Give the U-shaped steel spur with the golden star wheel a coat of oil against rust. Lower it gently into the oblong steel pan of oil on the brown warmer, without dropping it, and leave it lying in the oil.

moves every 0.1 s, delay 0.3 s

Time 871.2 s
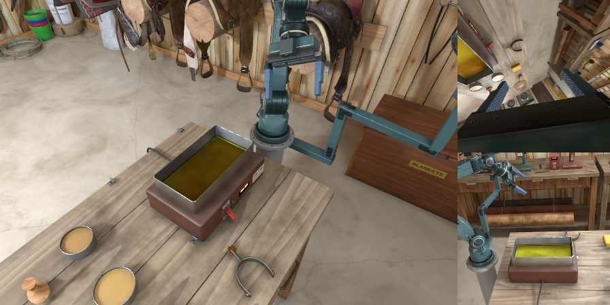C544 R538597399496570429583463459110

hold
R498505495501502497500
R496512488502506493500
R493520479504511489500
R491526473505515485500
R488532468505519481500
R486536465505522479484
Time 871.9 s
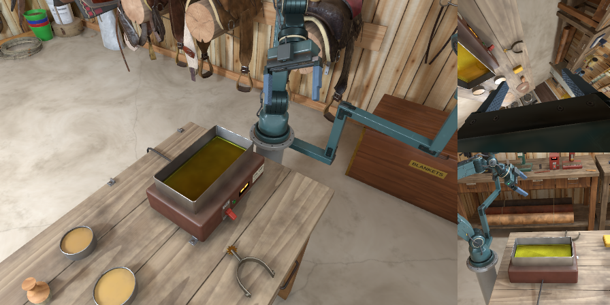C544 R536602395497573431577458452110

R485538464506524477500
R484538464507526476487
R483539465507527476500
R483540465506528476486
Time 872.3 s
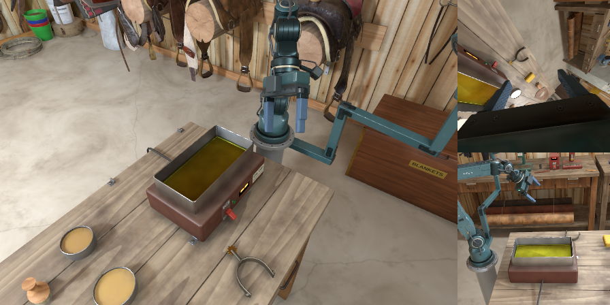C544 R531616381499579439545445429094

R482539466506528477500
R481539467507529477487
R481540468507529478500
R480541468507529478492
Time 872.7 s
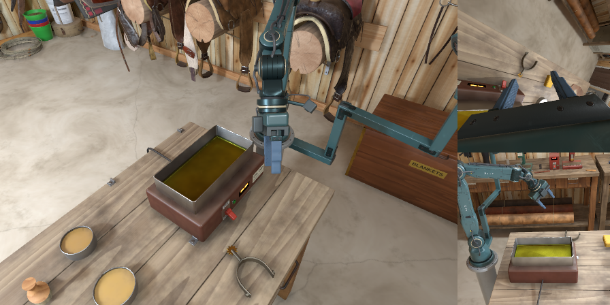C544 R525632367504584446495446416067

R480541469506529479500
R480542470507528480500
R481542472507527482500
R482542472506525483500
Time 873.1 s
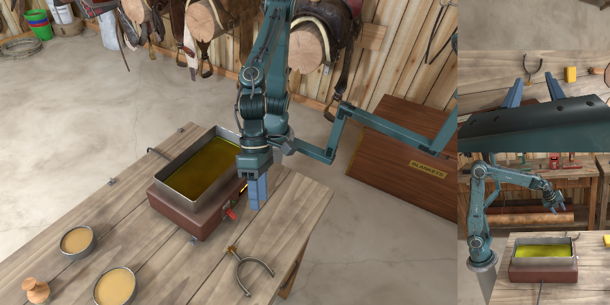C544 R517648353510588453448464423046

R483540475505522486500
R486538478505519488500
R490534480504516490500
R493530483503512492500
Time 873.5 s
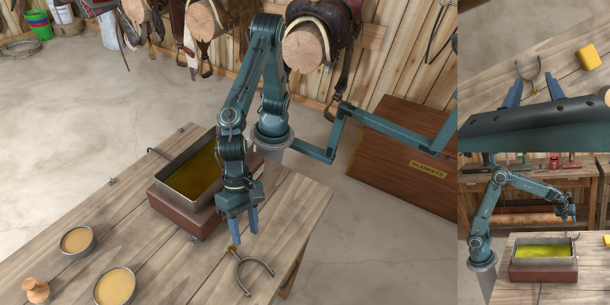C544 R510665342515589457418487444046

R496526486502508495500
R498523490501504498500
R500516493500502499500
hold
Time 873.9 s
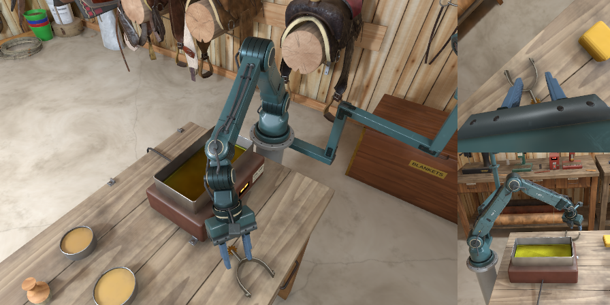C544 R507678335518589459409500459046

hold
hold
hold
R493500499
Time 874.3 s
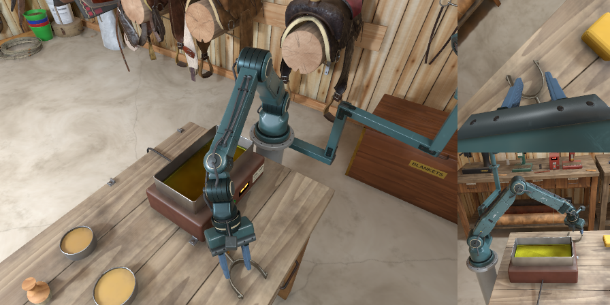C544 R507682333518589458408501461046

R486500497500499500500
R481501496500498500500
R481502496
R484504495500499500500
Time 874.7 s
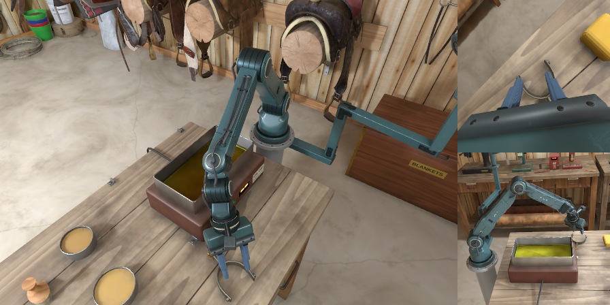C544 R504682333518589458408500461046

R487505495500499500500
R493503497
hold
hold
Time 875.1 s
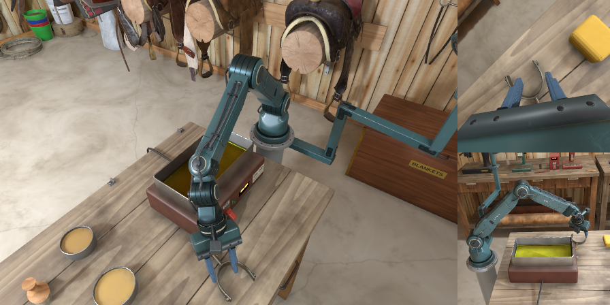C544 R498683331519589459409500459046

R501507496
R502514492
R502518490
R502517491
R503515492
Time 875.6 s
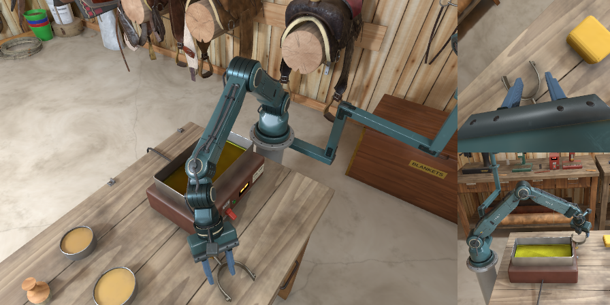C544 R497685329519589459409500459046

R503513494
R502510495
R501507497
R500504498
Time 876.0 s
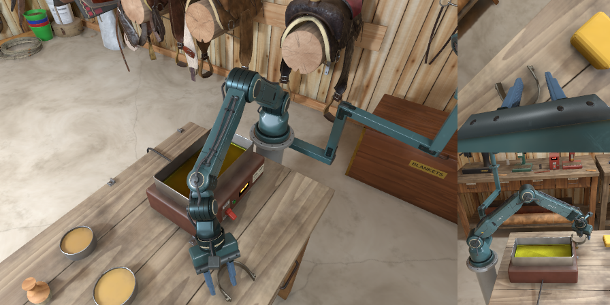C544 R498692326519589459409500459046

R500501499
hold
R500500500500500500460
R500500500500500500460
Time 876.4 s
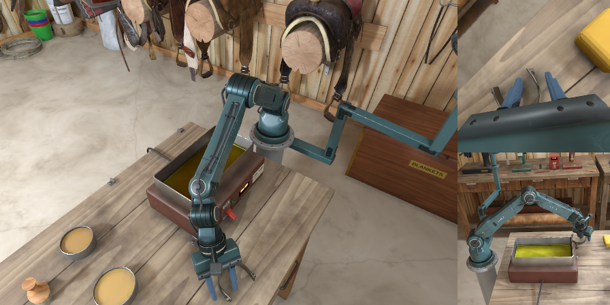C544 R499694325519589459409500459046

R500500500500500500460
hold
R500500500500500500462
hold
hold
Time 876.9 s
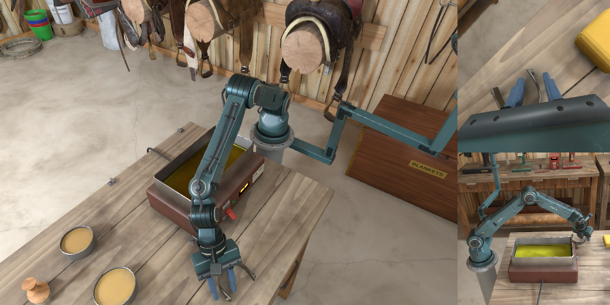C544 R499694325519589459409500459016

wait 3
R500490501
R499480502500501500500
R498468504500502500500
R497462508500503500500
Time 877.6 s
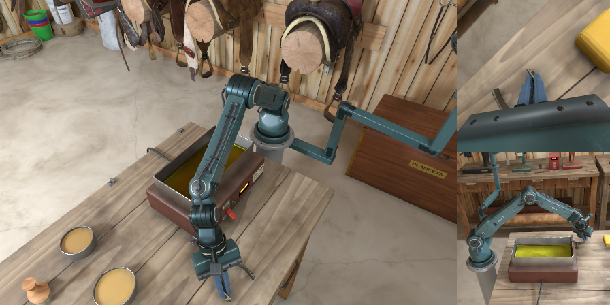C544 R499694325519589459409500459006

R494455513500505500500
R491451519501508500500
R488452527501511500500
R486456532500513500500
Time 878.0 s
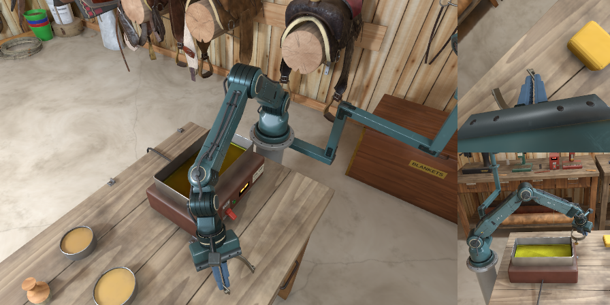C544 R498681327518589458408500462006

R483462539500516500500
R482467542500518500500
R480473546501519500500
R479478547501519500500
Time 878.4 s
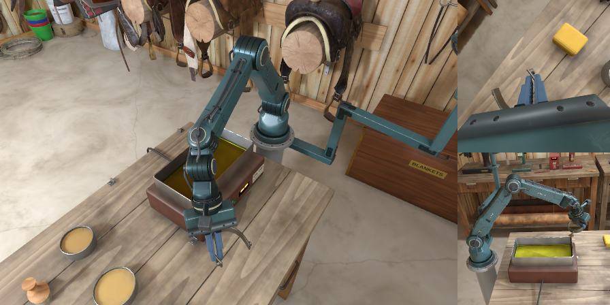C544 R492663338511589455403500477006

R479483548501519500500
R479487548500519500500
R479492548500520500500
R479495548501520500500
